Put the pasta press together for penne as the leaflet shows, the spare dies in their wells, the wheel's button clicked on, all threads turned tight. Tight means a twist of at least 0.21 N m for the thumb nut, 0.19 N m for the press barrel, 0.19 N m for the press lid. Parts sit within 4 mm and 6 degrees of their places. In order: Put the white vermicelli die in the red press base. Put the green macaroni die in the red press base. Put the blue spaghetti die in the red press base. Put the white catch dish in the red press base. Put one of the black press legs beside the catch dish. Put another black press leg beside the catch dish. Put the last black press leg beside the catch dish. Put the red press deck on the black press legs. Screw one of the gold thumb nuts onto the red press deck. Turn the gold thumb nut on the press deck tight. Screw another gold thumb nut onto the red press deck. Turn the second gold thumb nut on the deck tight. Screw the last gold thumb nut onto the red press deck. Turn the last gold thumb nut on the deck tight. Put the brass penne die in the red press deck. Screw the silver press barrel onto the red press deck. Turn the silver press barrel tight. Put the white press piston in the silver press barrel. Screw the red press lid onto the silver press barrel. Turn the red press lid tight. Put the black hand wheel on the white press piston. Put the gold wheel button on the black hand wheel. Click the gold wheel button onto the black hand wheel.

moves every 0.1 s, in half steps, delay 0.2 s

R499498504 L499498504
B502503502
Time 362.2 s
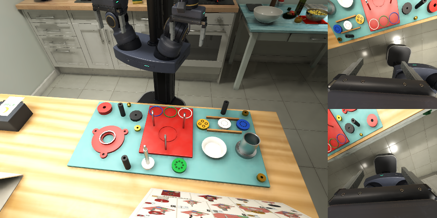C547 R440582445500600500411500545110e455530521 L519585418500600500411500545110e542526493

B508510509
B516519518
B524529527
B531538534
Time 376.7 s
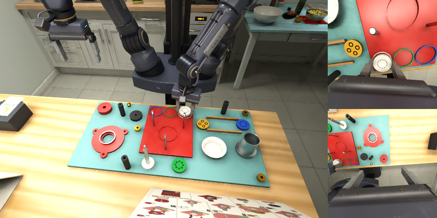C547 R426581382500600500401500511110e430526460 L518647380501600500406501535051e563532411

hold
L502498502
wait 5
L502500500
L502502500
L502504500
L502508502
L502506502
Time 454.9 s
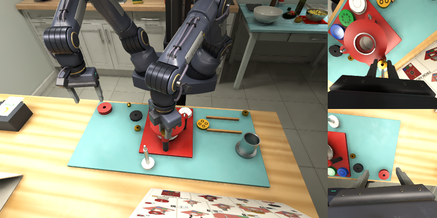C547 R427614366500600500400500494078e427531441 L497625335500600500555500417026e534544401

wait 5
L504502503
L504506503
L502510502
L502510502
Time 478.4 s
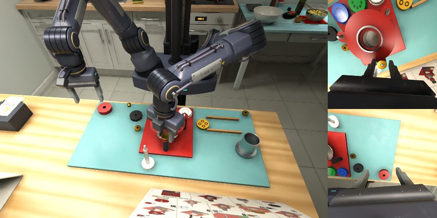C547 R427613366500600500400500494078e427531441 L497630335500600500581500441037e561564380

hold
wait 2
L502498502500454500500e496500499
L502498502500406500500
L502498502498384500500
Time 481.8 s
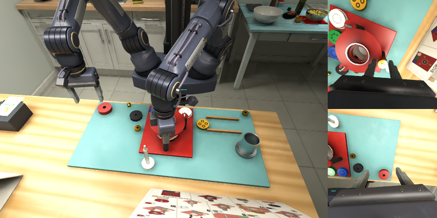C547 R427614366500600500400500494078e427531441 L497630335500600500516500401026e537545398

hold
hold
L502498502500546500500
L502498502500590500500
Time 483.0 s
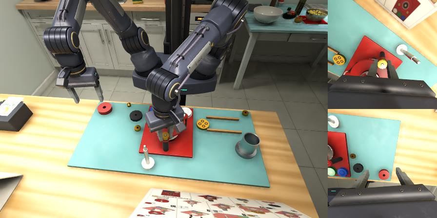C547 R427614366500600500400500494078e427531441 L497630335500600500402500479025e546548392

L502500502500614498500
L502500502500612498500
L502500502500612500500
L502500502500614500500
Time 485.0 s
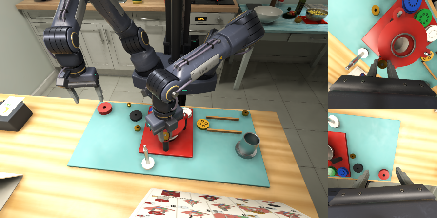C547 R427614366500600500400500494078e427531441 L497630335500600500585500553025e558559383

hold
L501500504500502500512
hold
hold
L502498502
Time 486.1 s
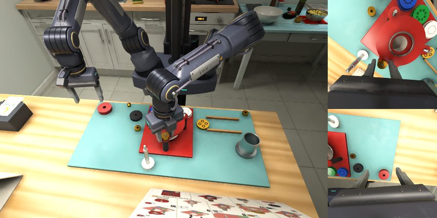C547 R427614366500600500400500494078e427531441 L497630335500600500586500552037e558559383

R504500503500498500500 L558434526498468500500
R520504500500488500500 L590440538500458500500
R541512498500474500466 L610456544502452500500
R564526494500454500500 L619468548500450500500
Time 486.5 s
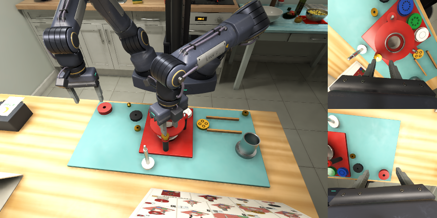C547 R427614366500600500400500492078e427531440 L505617339500600499574500567037e567549391

R581542493500434500500 L624476553500448500500
R594558490500412500500e499520453 L624482553500448500500
R600568491498400500500e499526443 L623488550502448500500
R600578491498392500500e503532433 L625492551502446500500
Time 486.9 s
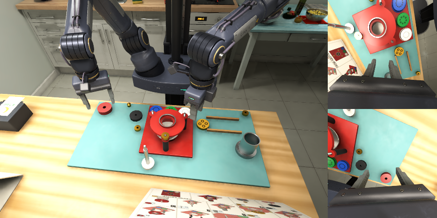C547 R441621364500600500410500456068e428534434 L529611349500600499545501589037e583538408

R595576492500392500500e508536430 L624496553502448498500
R577570493500402500500 L626502555500454498500
R554560496498418500500 L620506552500462500500
R529544499498440500500 L603508545500472500500
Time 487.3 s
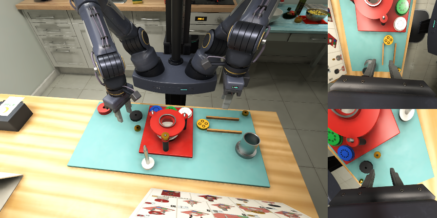C547 R462636362500600501467501406044e429541420 L555610359500600500509500600037e591531429

R512532500500458500500 L584510537500480498500
R502518500500474500500 L560512526500488498500
R498510502 L537508517500494500500
R498502502498496498500 L517502509
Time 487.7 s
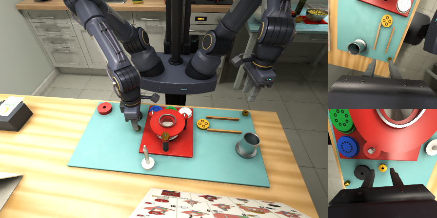C547 R467645361499600500506500400044e429545415 L575612368500600500489500599037e591528441

L505500505
R500498502500500500500
hold
hold
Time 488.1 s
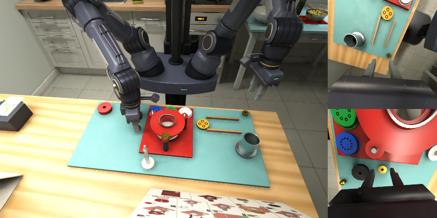C547 R467646361500600500510500401044e428545415 L579613369500600500488500599037e591527442

hold
L500498502
R498498502
hold
R498498502
hold
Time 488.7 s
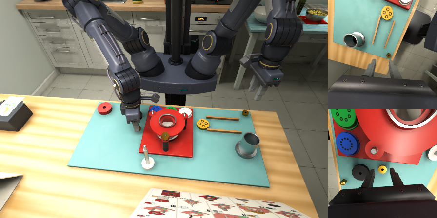C547 R467646361500600500510500400044e428545415 L579613369500600500488500599037e591527442

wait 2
R500510502
R500522502
R500528502
R500526502
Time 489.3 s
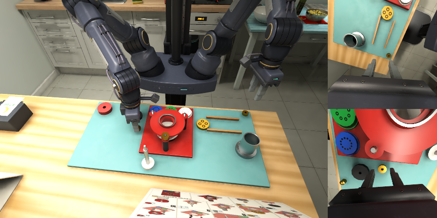C547 R467647361500600500510500400044e428546414 L579613369500600500488500599037e591527442

R500516502
R500508502
hold
hold
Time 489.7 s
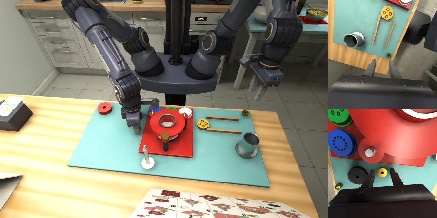C547 R467652361500600500510500400044e429548412 L579613369500600500488500599037e591527442

R500500502500500500470
hold
hold
hold
hold
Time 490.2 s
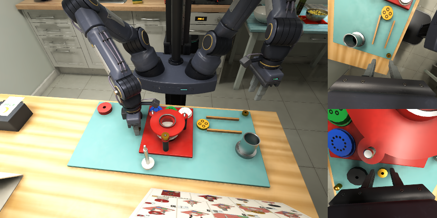C547 R467653361500600500510500400034e429548412 L579613369500600500488500599037e591527442

hold
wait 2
R500490502
R500482502
R502468502
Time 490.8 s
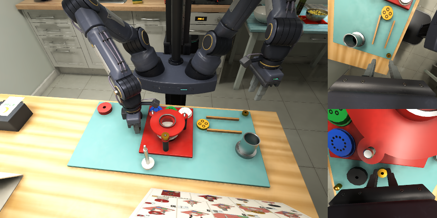C547 R467652361500600500510500400025e429548412 L579613369500600500488500599037e591527442

R502460502500498500500
R500446502500488500500
R502440502500474500500
R506436501500452500500
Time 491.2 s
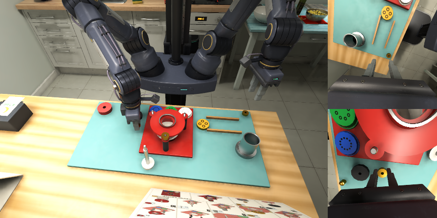C547 R467644361500600500513500401025e428544416 L579613369500600500488500599037e591527442

R512438502500432500500
R519440506500412500500
R525444507500398500500
R533448507500392500500
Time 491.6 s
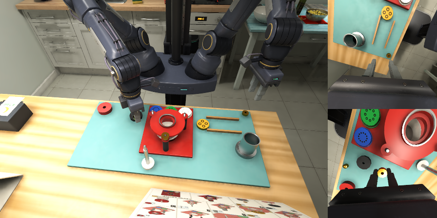C547 R469631361500600500556500417025e427542420 L579613369500600500488500599037e591527442

R543454508500390500500e494512487
R551466510500388500500
R553478510500390500500
R541496508500402500500
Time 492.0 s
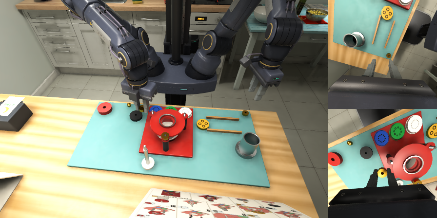C547 R478622363500600500598500482025e426544418 L579613369500600500488500599037e591527442

R527512507500416500500
R513518505500438500500
R504516503500458498500
R500508502500476498500
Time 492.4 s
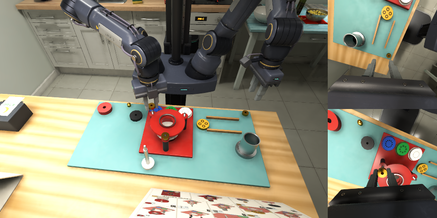C547 R485623364499600500591500541025e426548413 L579613369500600500488500599037e591527442

R498504502500488500500
hold
R500500502500498500500
hold
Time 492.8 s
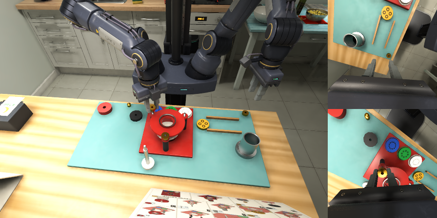C547 R485625364500600500585500552025e425549412 L579613369500600500488500599037e591527442

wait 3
R500500502
R500506502
R499510504
R499510504
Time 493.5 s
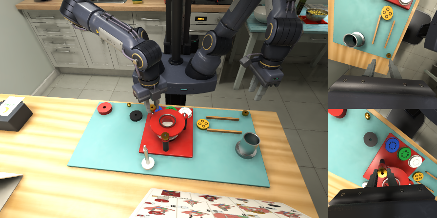C547 R485625364500600500585500552025e425550412 L579613369500600500488500599037e591527442

R500510502
R500512502
R500510502
R500508502
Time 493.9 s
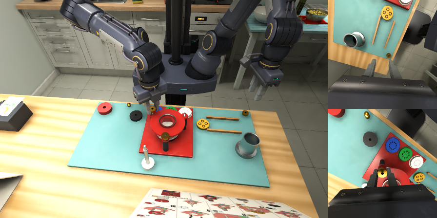C547 R485628364500600500585500552025e425550411 L579613369500600500488500599037e591527442

hold
hold
R500502502500548500500
R500502502500598500500
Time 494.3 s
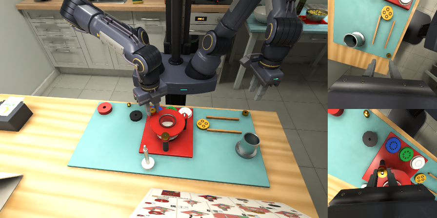C547 R484629364500600500585500552025e425551411 L579613369500600500488500599037e591527442

R500502502500622500500
R499502504500626500500e520480512
R499502504500624500500
R499502504500624500500
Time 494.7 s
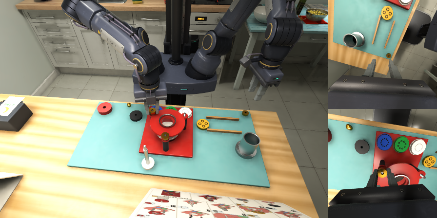C547 R484629364500600500599500489025e429546414 L579613369500600500488500599037e591527442

R499502504500624500500
R499502504500626500500
R499502504500624500500
R499502504500626500500
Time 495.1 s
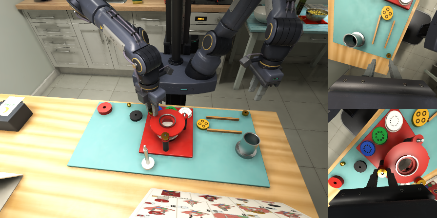C547 R484629364500600500564500423025e433542416 L579613369500600500488500599037e591528442

R499502504500624500500
R501502504500624500500
R501502504500626500500
R501502504500622500500
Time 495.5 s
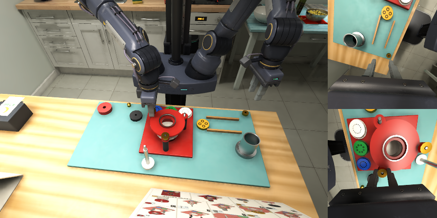C547 R484629364500600500470500405025e439537419 L579613369500600500488500599037e591528442

R501502504500626500500
R501502504500624500500
R501502504500624500500e523490507
R501502504500626500500
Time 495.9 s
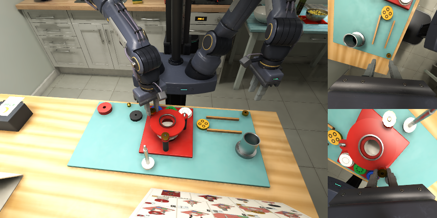C547 R484629364500600500408500462025e445534422 L579613369500600500488500599037e591528442

R501502504500622500500
R502502502500624500500
R502502502500622500500
R502502502500624500500
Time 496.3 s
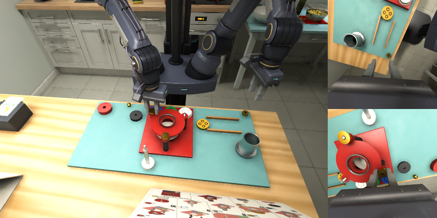C547 R484629364500600500412500547025e450532424 L579613369500600500488500599037e591527442

R502502502500624500500
R502502502500624500500
R502502502500624500500
R500502502500624500500
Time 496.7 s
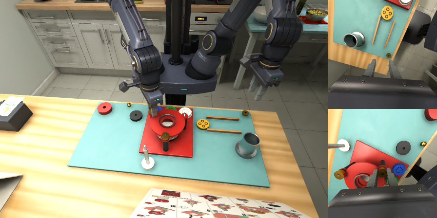C547 R485629364500600500480500598025e457530426 L579613369500600500488500599037e591527442

R500502502500624500500
R500502502500618500512e531498506
R500502502500574500500
R502502502500530500500
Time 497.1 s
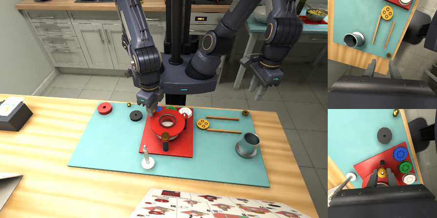C547 R485629364500600500563500578025e464530428 L579613369500600500488500599037e591527442

hold
hold
hold
R497498504500452500500
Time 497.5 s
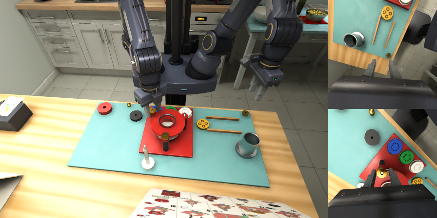C547 R485630364500600500579500562037e465530428 L579613369500600500488500599037e591527442

R497498504500404500500
R498498502500382500500
R498498502500382500500
R498498502500380500500
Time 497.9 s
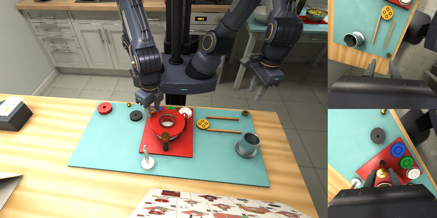C547 R485630364500600500546500589037e461530426 L579613369500600500488500599037e591527442

R499498504500380500500
R499498504500384498500
R499498504500382498500
R498500502500380500500
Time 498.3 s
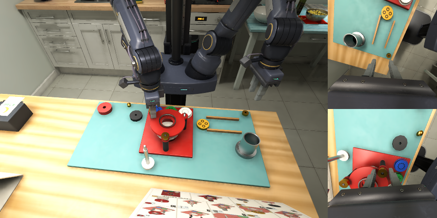C547 R485629364500600500463500593037e454531425 L579613369500600500488500599037e591527442

R498500502500382500500
R500498502500382500500
R500498502500382500500
R500498502500382500500
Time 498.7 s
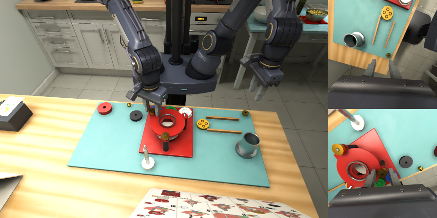C547 R484629364500600500405500532037e448533423 L579613369500600500488500599037e591527442

R498500502500380500500e468516488
R499498504500380500500
R499500504500380500500
R500500502500384500500
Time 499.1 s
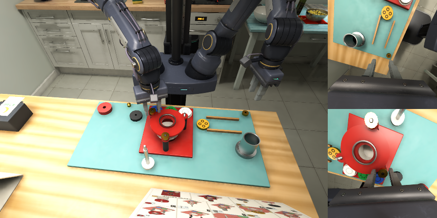C547 R484629364500600500414500449037e442536420 L579613369500600500488500599037e591528442

R498500502500380500500
R500498502498380500500
R500498502498382500500
R500498502500380500500
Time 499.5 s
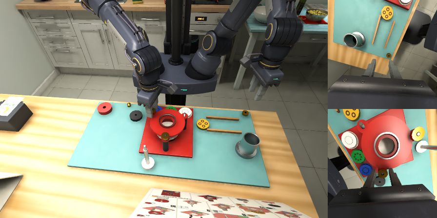C547 R484629364500600500481500402037e437539418 L579613369500600500488500599037e591528442

R500500502500390500477
R500500502500428500500
R499498504500472500500
R500498502
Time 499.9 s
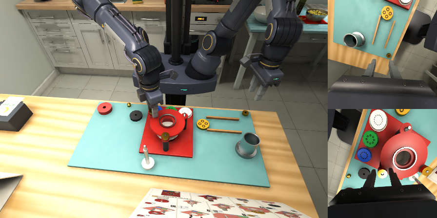C547 R485629364500600500551500414037e434542416 L579613369500600500488500599037e591528442

hold
hold
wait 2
R500498502500548500500
R500498502500594500500e515488507
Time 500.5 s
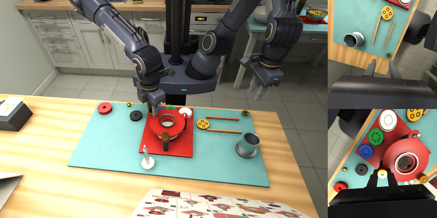C547 R485629364500600500562500421025e433542416 L579613369500600500488500599037e591528442

R500498502500616500500
R499498504500618500500
R499498504500618500500
R499498504500618500500
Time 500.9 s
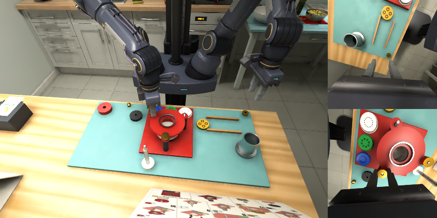C547 R485629364500600500502500400025e437539418 L579613369500600500488500599037e591528442

R499498504500618500500
R499498504500620500500
R499498504500618500500
R499498504500620500500
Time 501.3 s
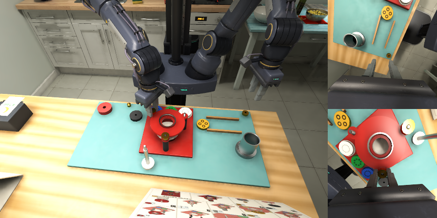C547 R484629364500600500427500432025e443536421 L579613369500600500488500599037e591528442

R499498506500620500500
R499498506500620500500
R501498506500618500500
R501498506500616500500e521492506
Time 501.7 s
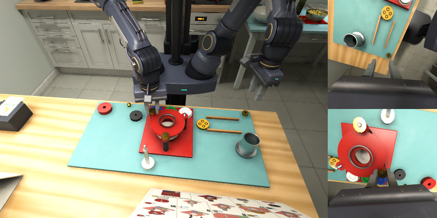C547 R484629364500600500400500500025e447534422 L579613369500600500488500599037e591528442

R501498504500616500500
R501498504500620500500
R501500504500616500500
R501500504500618500500
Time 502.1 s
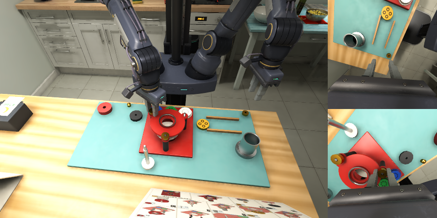C547 R484629364500600500443500582025e453531425 L579613369500600500488500599037e591527442

R501500504500618500500
R501500504500618500500
R501500504500618500500
R502498502500610500512
